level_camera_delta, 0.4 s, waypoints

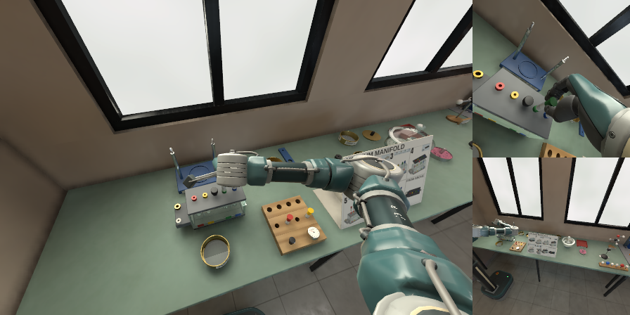R -47 499 371, 4 100 8, -30 -7 95, 7, tips 14 36 124, 23 58 125, 5 57 125, -10 43 56, -22 42 51. Base. Head -12 46. Camera 702, 0 72 69, 100 0 0

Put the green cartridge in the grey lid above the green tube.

R502513498499500499493t502521492i498488495m500490496r500500500l500500500 B500500500
